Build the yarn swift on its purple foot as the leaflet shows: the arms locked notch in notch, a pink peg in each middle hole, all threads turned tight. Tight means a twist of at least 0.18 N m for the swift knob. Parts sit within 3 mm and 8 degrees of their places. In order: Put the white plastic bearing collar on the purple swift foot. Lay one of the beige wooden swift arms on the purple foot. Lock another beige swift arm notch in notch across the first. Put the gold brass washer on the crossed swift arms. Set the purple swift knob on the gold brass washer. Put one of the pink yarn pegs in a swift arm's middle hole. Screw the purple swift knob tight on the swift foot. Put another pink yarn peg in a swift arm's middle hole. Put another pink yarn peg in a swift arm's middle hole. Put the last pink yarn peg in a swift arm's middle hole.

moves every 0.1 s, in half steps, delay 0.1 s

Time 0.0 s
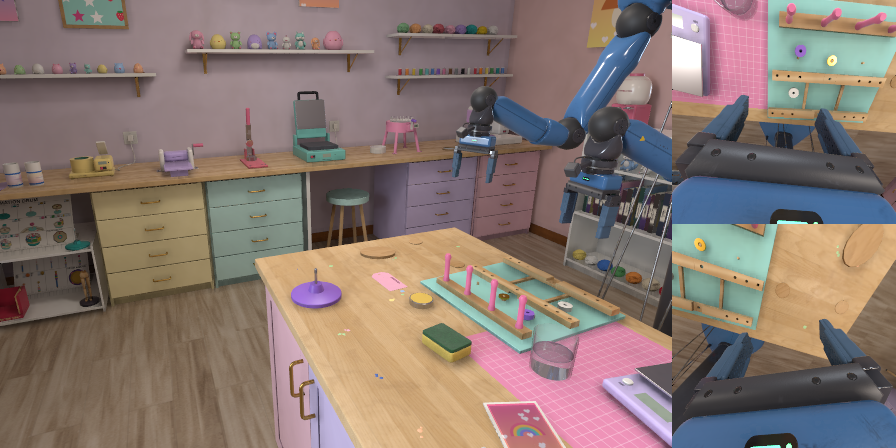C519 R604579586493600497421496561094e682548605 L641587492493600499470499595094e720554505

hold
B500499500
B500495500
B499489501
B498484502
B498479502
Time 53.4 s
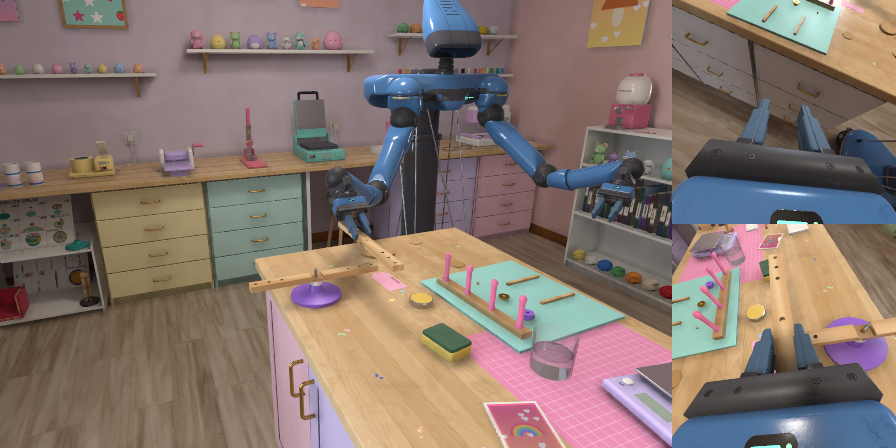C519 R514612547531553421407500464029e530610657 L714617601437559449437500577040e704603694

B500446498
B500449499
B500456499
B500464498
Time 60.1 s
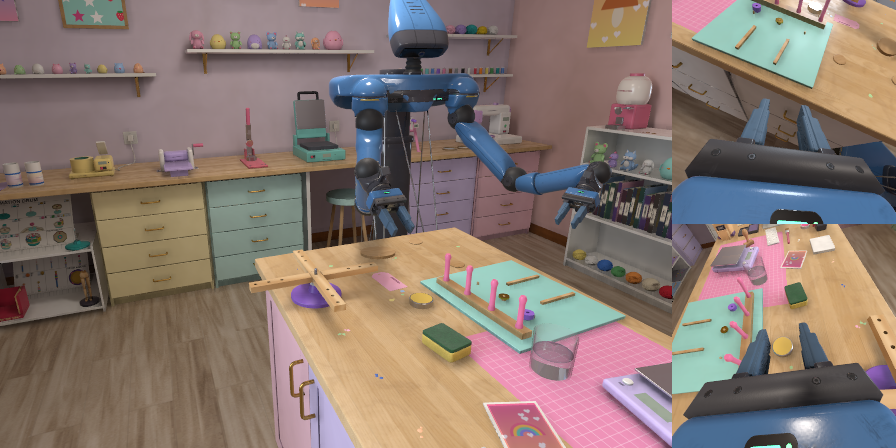C519 R549600528536553423410500457042e530613641 L682617588437559449437500578040e676603683

R621510489499494498500
R620516488499494498500
R620524488500496500500
R616532487500496500500
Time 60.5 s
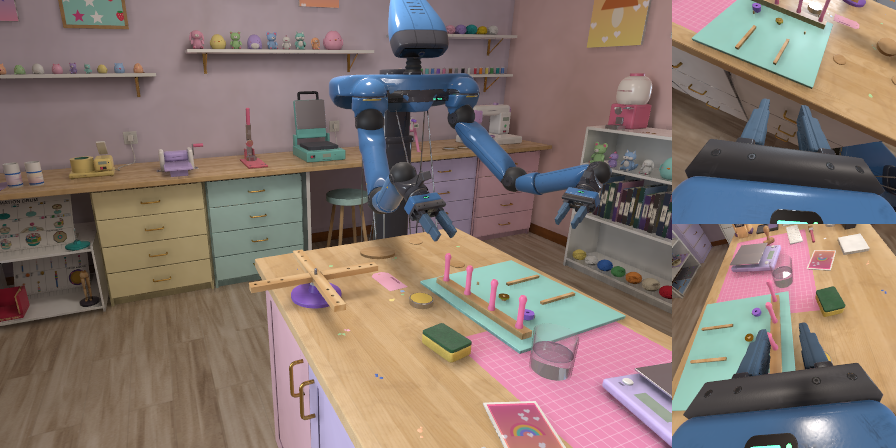C519 R580604524540553425412500453042e545610639 L682617588437559449437500578040e676603683

R611540486500494500500
R605550486500494500500
R594562486500496500500
R575566486500496500500
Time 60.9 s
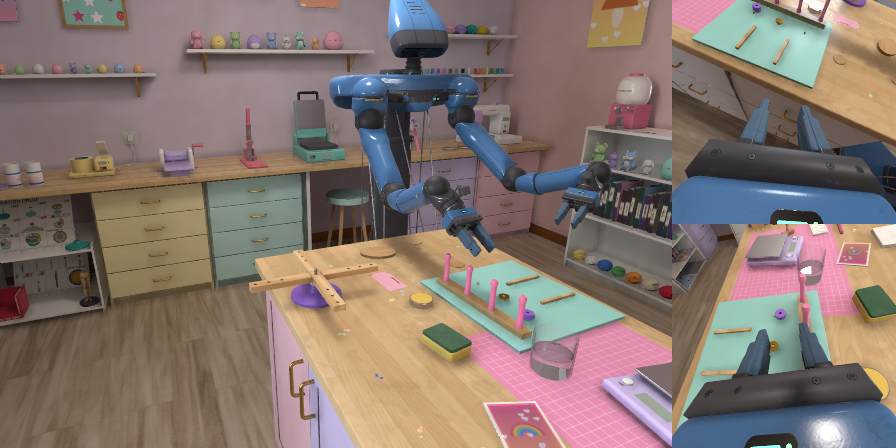C519 R603615521543553427414500450042e556605637 L682617588437559449437500578040e676603683

R557566487500496500500
R535554491
R517540494499498498500
R503520497
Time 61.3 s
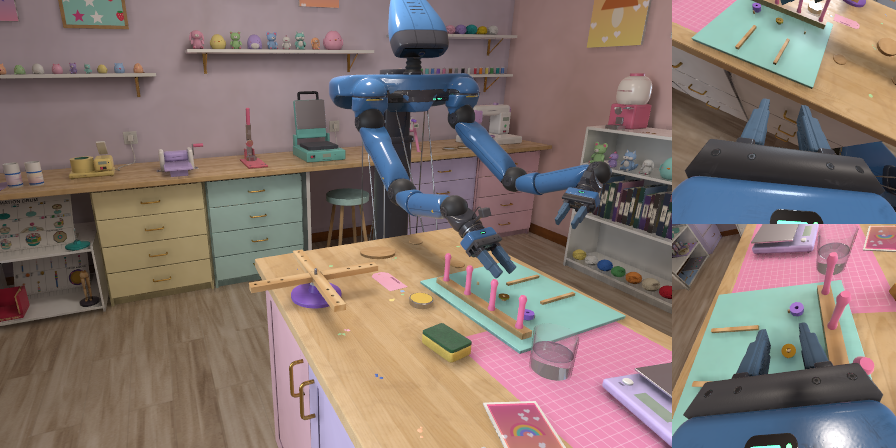C519 R613627518545553428415500448042e560602636 L682617588437559449437500578040e676603683

hold
hold
R498500501
R498502501
R500510500
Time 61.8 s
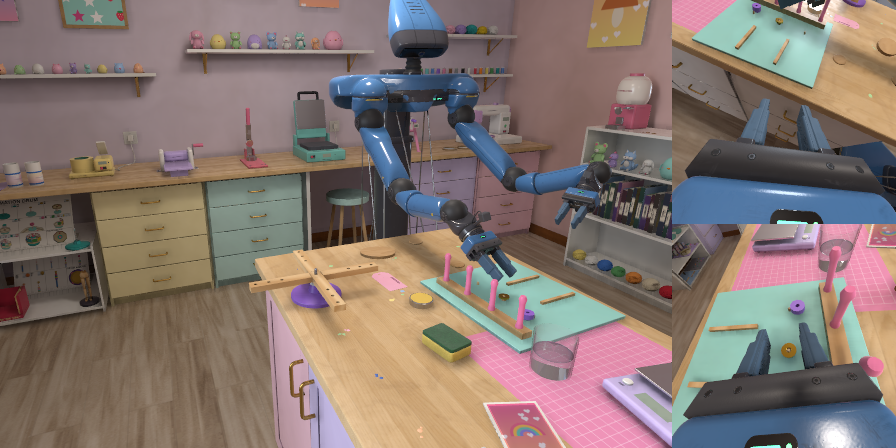C519 R613628518545553428415501448042e560602636 L682617588437559449437500578040e676603683

R502520499499500503500
R503530497
R503538497
R503536497
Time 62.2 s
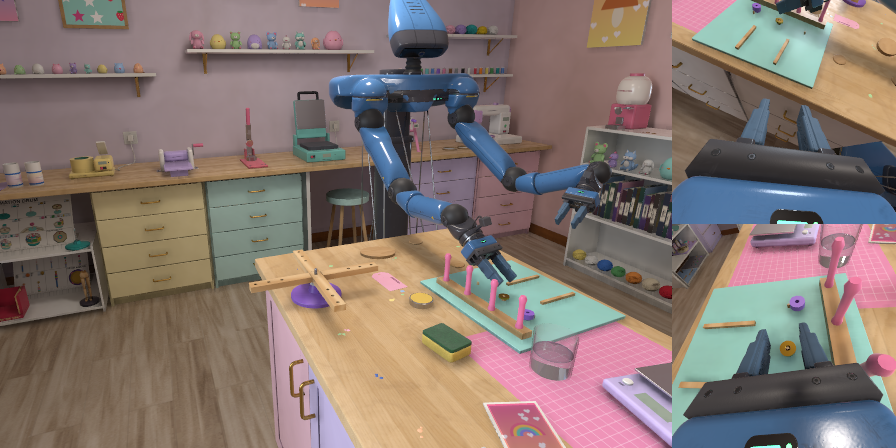C519 R613634517544553428415499447042e560601635 L682617588437559449437500578040e676603683

R501530497
R501520497
R499512498
hold
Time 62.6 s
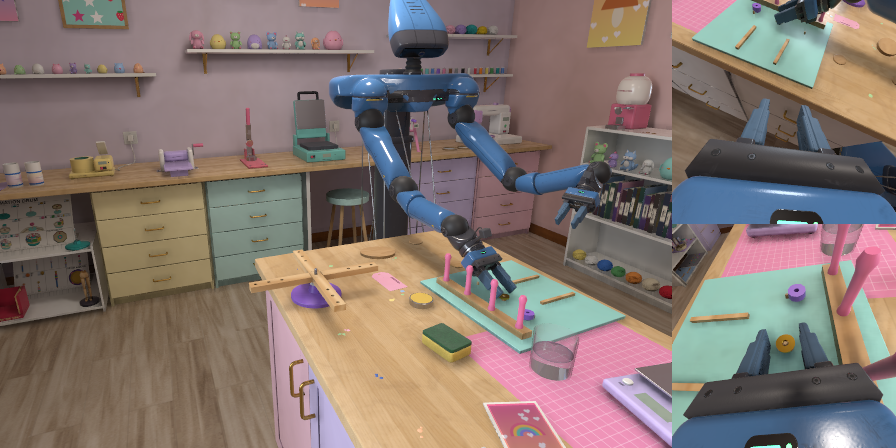C519 R613640517544553428415499448042e560599634 L682617588437559449437500578040e676603683

hold
R500498500500500500460
R500500500500500500460
R500498500500500500460
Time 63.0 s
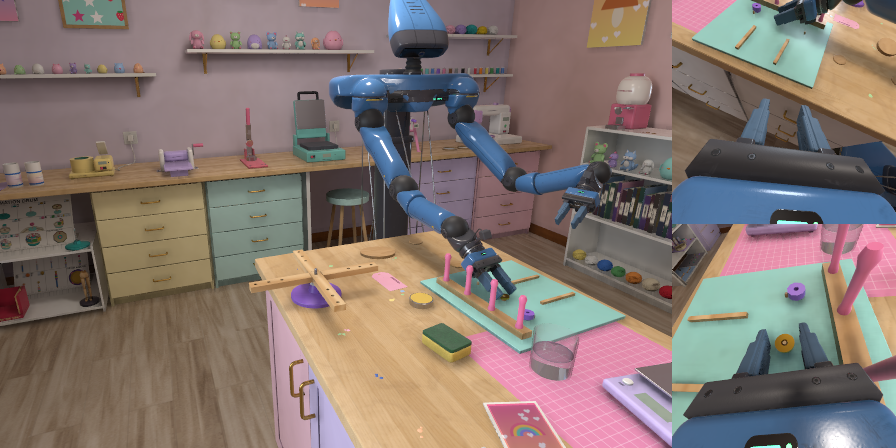C519 R613640517544553428415499447036e561599634 L682617588437559449437500578040e676603683

R501498502500500500464
hold
hold
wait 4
R500488500
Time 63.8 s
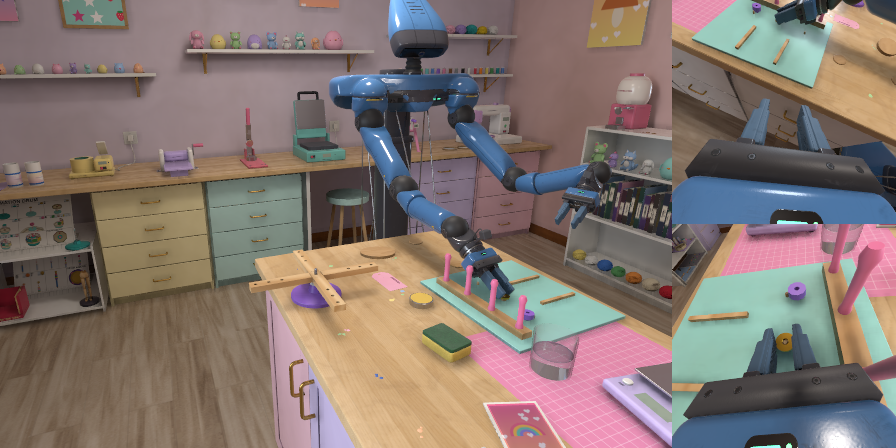C519 R614640517544553428415499447025e561599634 L682617588437559449437500578040e676603683

R498476501
R496458501
R492440503
R478426505500502500500
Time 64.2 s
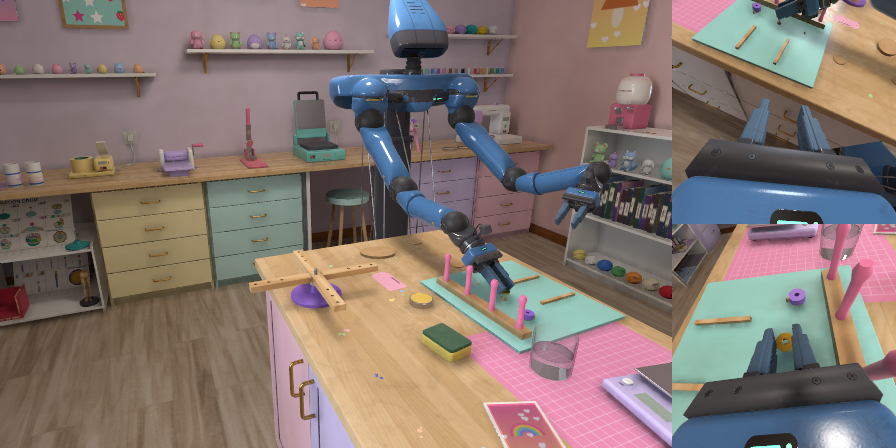C519 R613633517544553428415499447025e560601635 L682617588437559449437500578040e676603683

R460422507500504500500
R439426512500506500500
R417432517500508500500
R397446519500510500500
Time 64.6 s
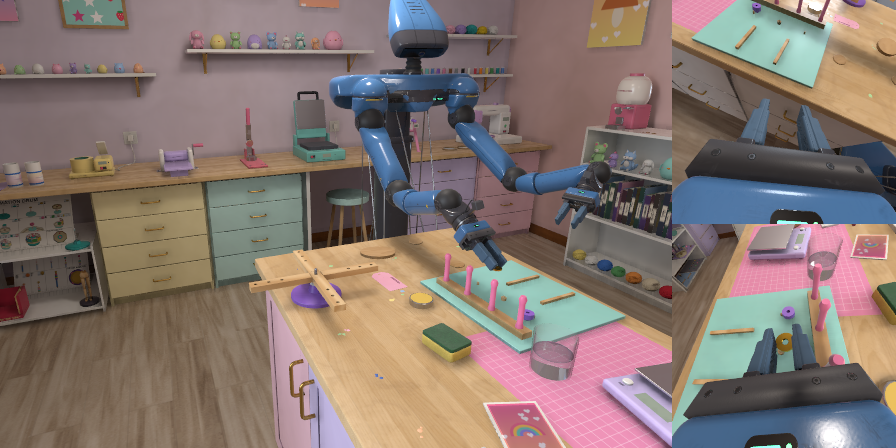C519 R605619519542553426413499450025e556604637 L682617588437559449437500578040e676603683

R385460523500510500500
R380472525500508500500
R375482525500508500500
R373490523500510500500
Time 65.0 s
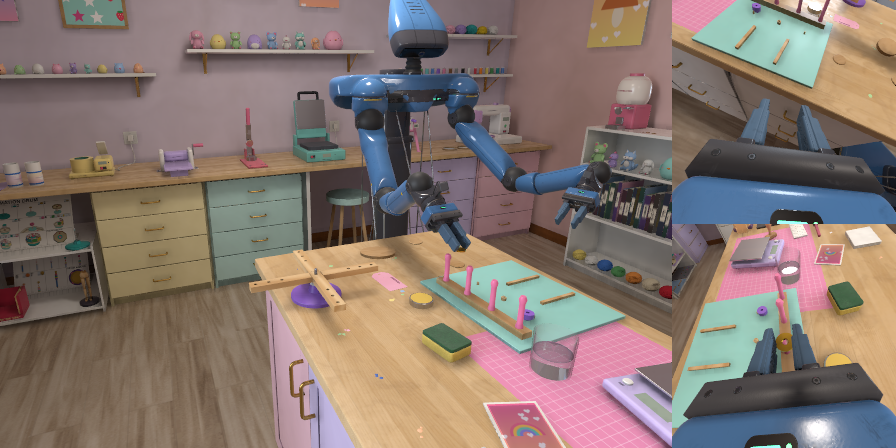C519 R577608525536553423410499457025e543614642 L682617588437559449437500578040e676603683

R373496525500510500500
R373502525502510499500
R372504526500510500500
R372508526500510500500
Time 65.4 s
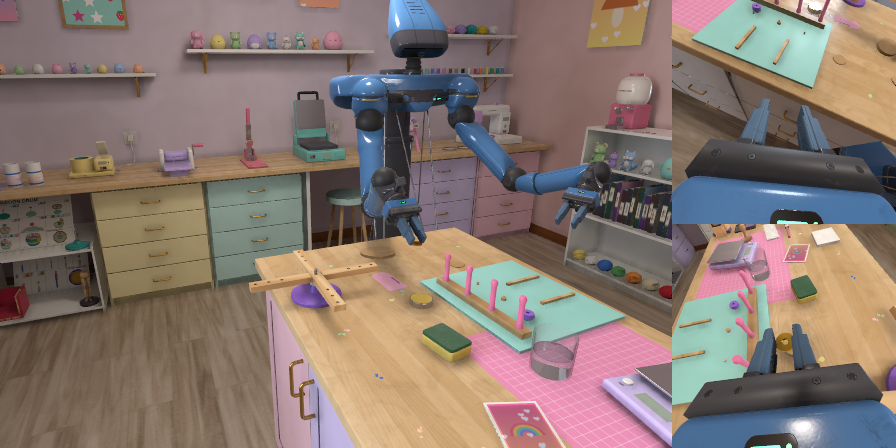C519 R552608531531553421407500463025e535618646 L682617588437559449437500578040e676603683

R373512525500510500500
R373512525500508500500
R374514527500508500500
R376516526500510500500
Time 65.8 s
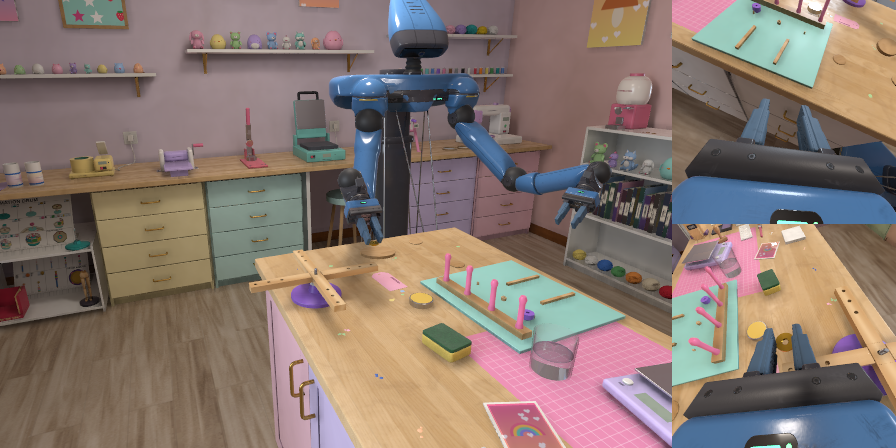C519 R524610537525553419405500470025e523621651 L682617588437559449437500578040e676603683

R377518524501510502500
R384520524501508502500
R394518523500508500500
R419514516500506500500
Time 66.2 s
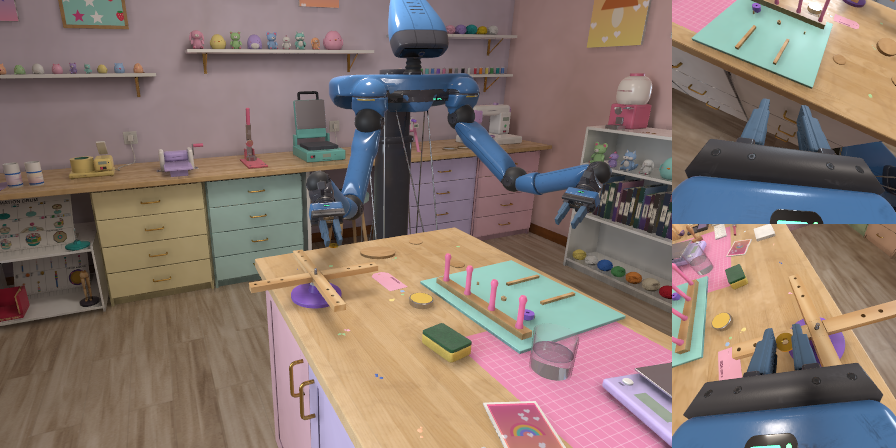C519 R497614543520553417403499476025e513622656 L682617588437559449437500578040e676603683

R445510512500504500500
R473504507
R492500503
hold
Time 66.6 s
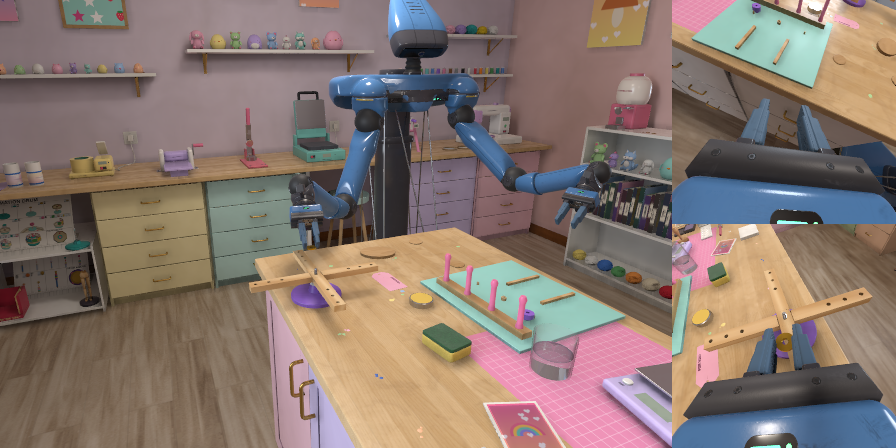C519 R484617547517553417402500479025e508622658 L682617588437559449437500578040e676603683

hold
R500494500 L500496500
R500482500e500484500 L500482500e500482500
R500468500e500466500 L500466500e500464500
R501454502e500456500 L501454502e500456500
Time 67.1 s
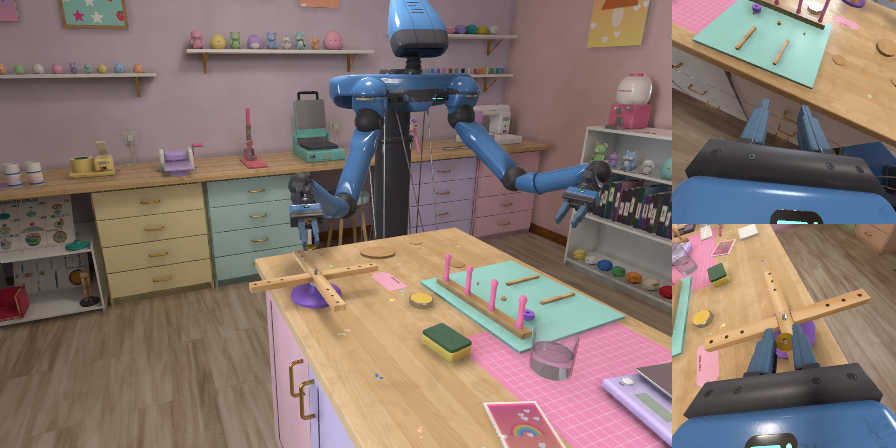C519 R484614546517553417402499480025e508618658 L682614588437559449437500578040e676599682

R501448502e499456496 L499448503e502456499
R500450500e499456496 L500450500e501458497
R500456500e499460498 L500458500e500458500
R500460500e500460500 L500462500e500460500
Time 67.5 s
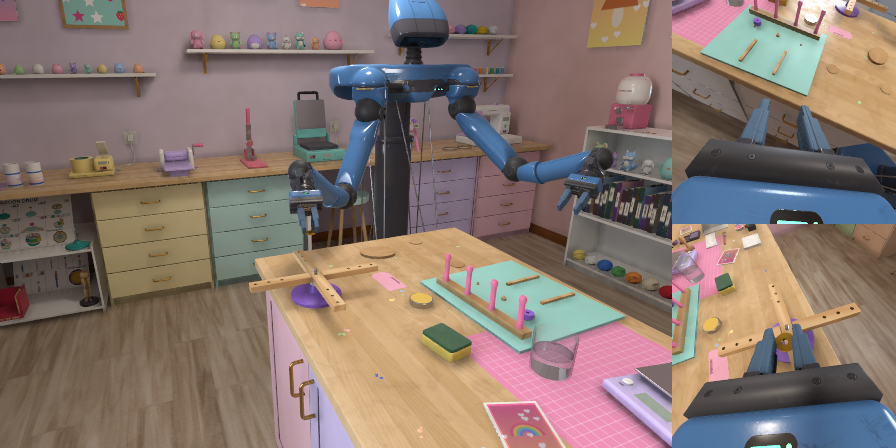C519 R484604547517553417402499480025e508610657 L682604588437559449437501578040e677591682

R500468500e501462504 L500468500e498462501
R500484500e502474506 L500482500e499474503
R501496502
hold
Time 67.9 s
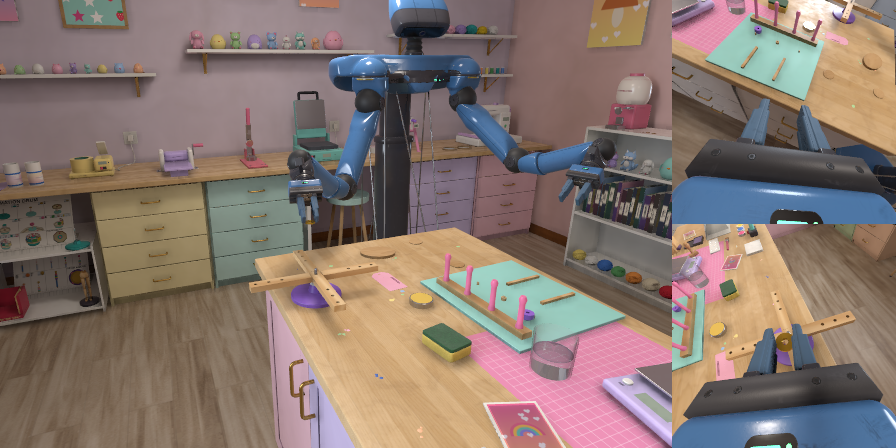C519 R484598547517553417402500480025e508603658 L682598588437559449437500578040e676583683

hold
hold
R501510496
R501524491 L499498503
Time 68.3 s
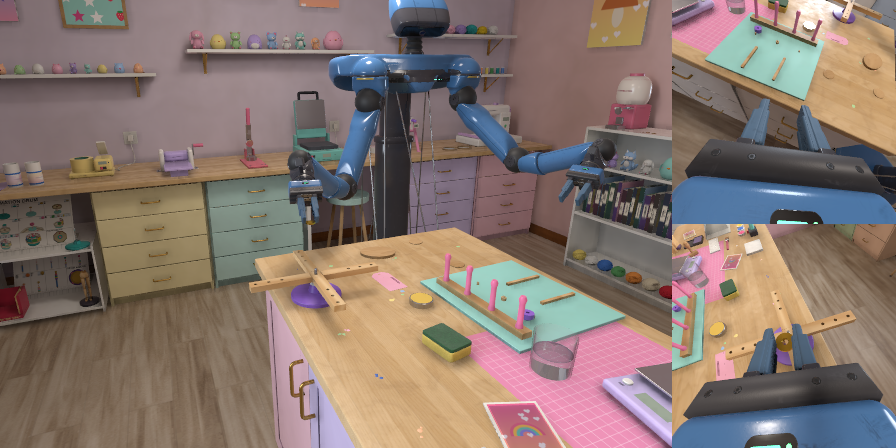C519 R484598546517553417402499480025e508603658 L682598588437559449437500578040e676584682

R502540487
R504552482 L500500500
R506558481
R504556482
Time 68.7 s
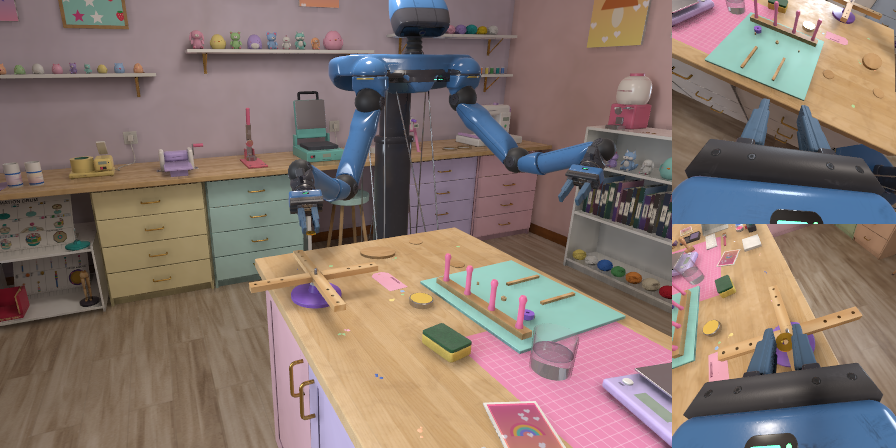C519 R485608543517553417402500479025e510604658 L682598588437559449437500578040e676584683

R504544486
R503528491
R501514496
hold
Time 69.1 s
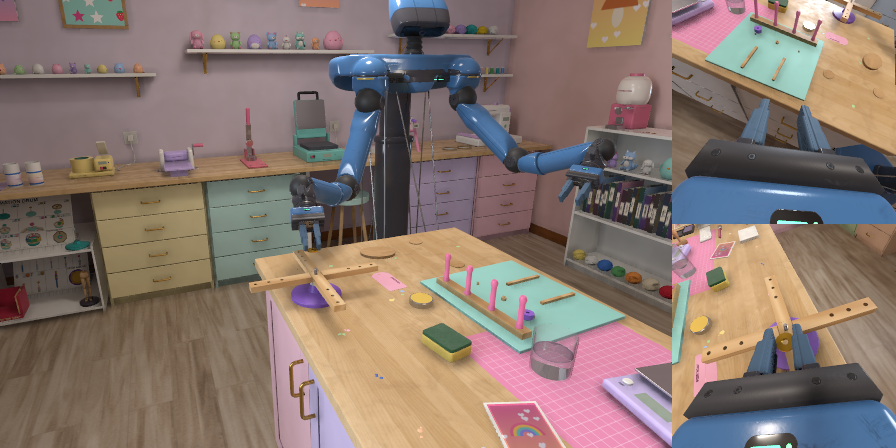C519 R485616540517553417402500480025e511604658 L682598588437559449437500578040e676584683

hold
hold
R503498489
R505500477
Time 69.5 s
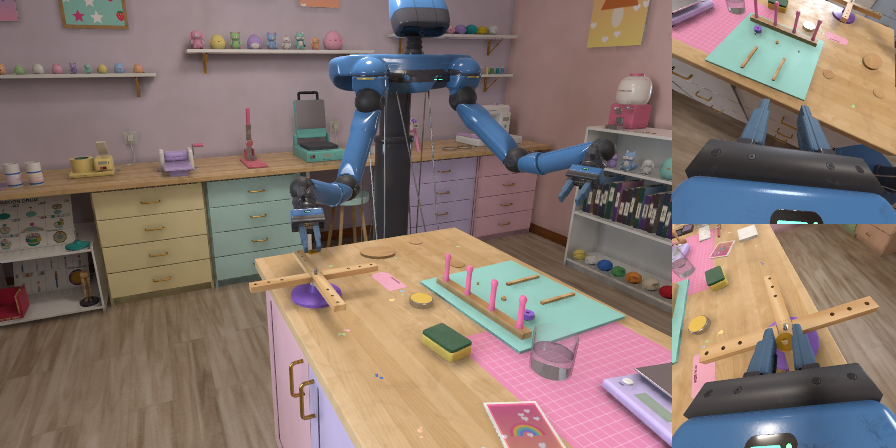C519 R485617539517553417402500480025e510603657 L682598588437559449437500578040e676584683

R509502463502500499500
R511506456
R510510461502500499500
R506516473
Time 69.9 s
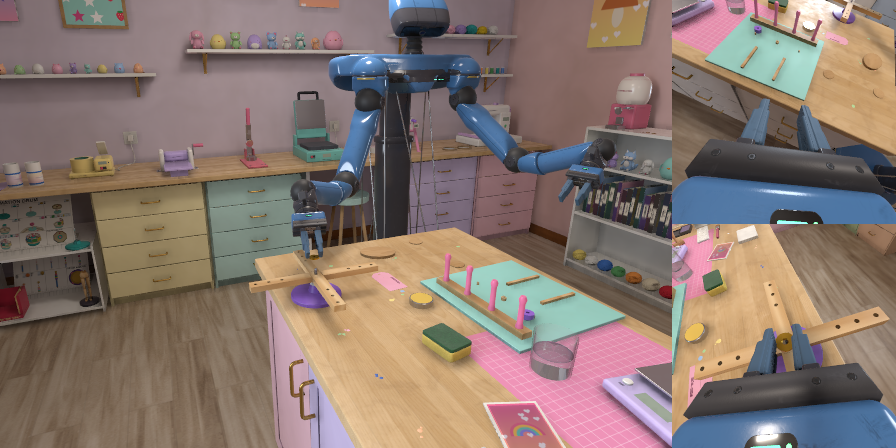C519 R487619530518554418402500479025e510598651 L682598588437559449437500578040e676584683

R504518486
R501518497
R500518500
R500518500
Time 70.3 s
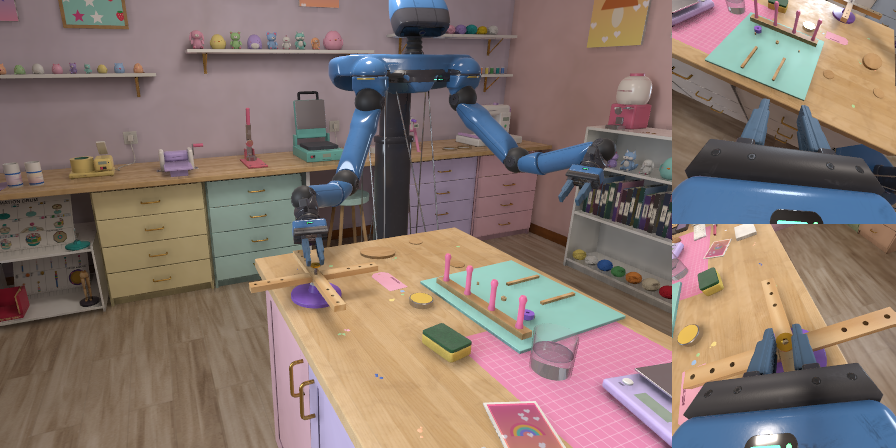C519 R488622528518554418402500479025e510597649 L682598588437559449437500578040e676584683

R500518500
R501518502
R498514501
R498508501
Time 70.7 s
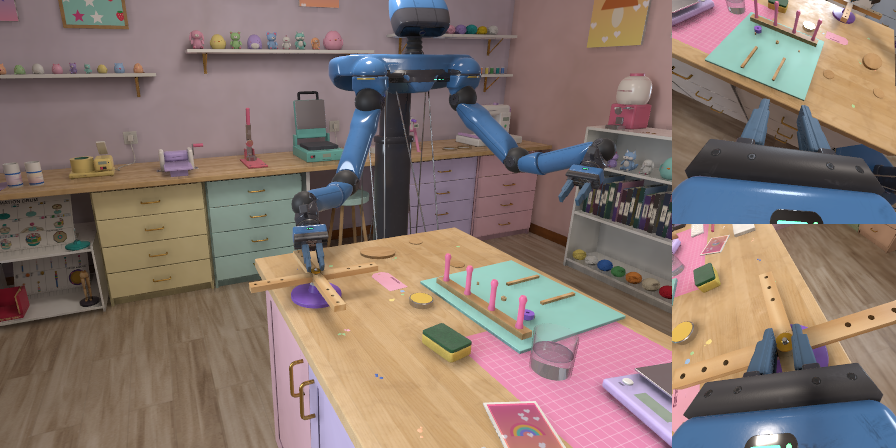C519 R488627528518554418402500479025e510597649 L682598588437559449437500578040e676584683

R501502502
R501500502
hold
hold
R498500501500500500521
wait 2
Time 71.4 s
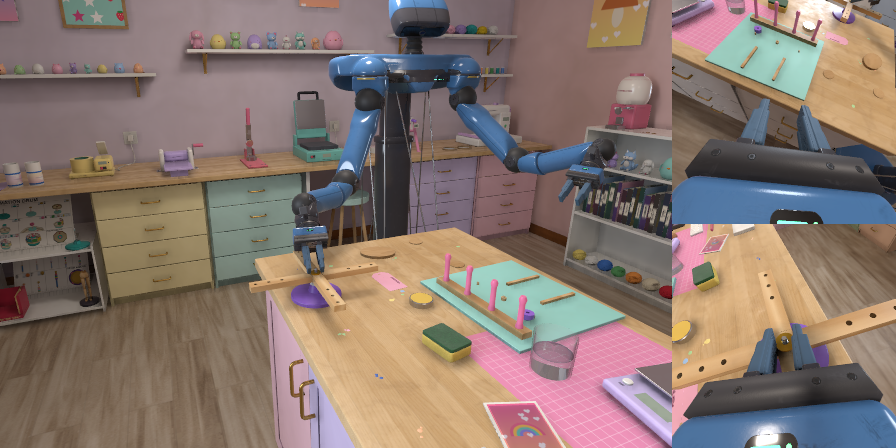C519 R488627528518554417402500479025e510597649 L682598588437559449437500578040e676584683

hold
hold
hold
R506496504
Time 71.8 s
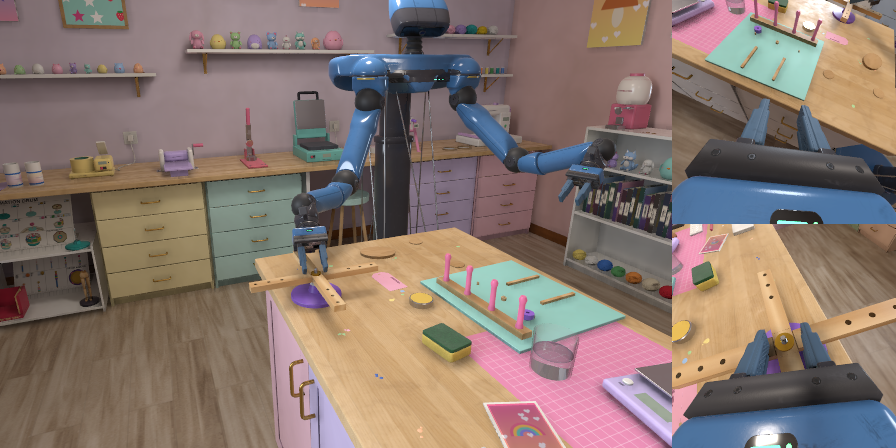C519 R487627528517554418402500480046e510597649 L682598588437559449437500578040e676584683

R512492511
R527488523
R545484535
R568484547501498502500
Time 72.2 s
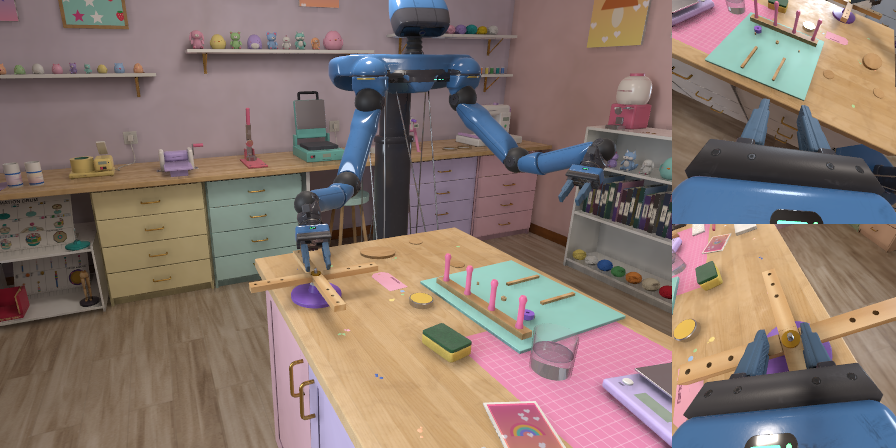C519 R492625532517554418402500480046e514603655 L682598588437559449437500578040e676584683

R588484555501496508500
R599488558502488518500
R606492558504478530500
R607496557504468545500
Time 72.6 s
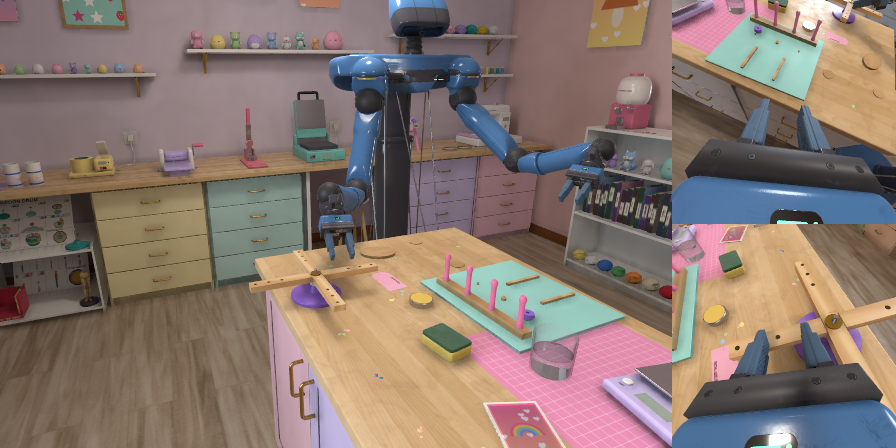C519 R512622543517557419404490473046e524611666 L682598588437559449437500578040e676584683

R607498557504458556500
R608500559506450561500
R608500559508446563500
R610500558508442561500
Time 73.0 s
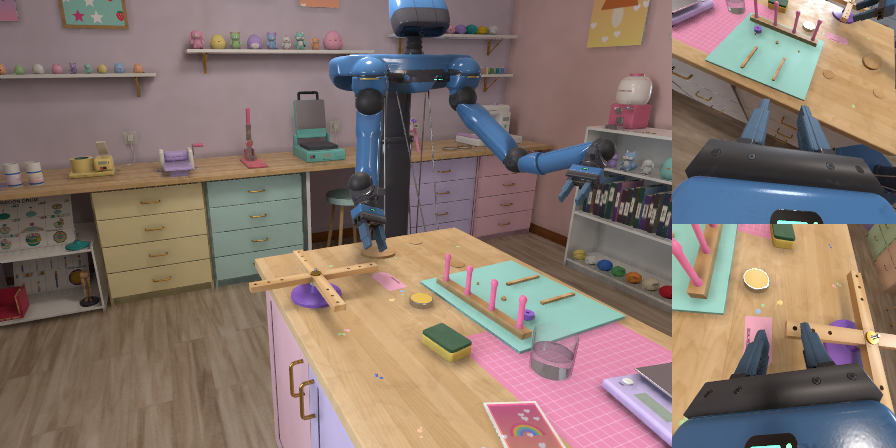C519 R533622554515566426425460448046e531614671 L682598588437559449437500578040e676584683

R609502556509440558500
R609502556511438558500
R609500556510434556500
R609500556511432551500
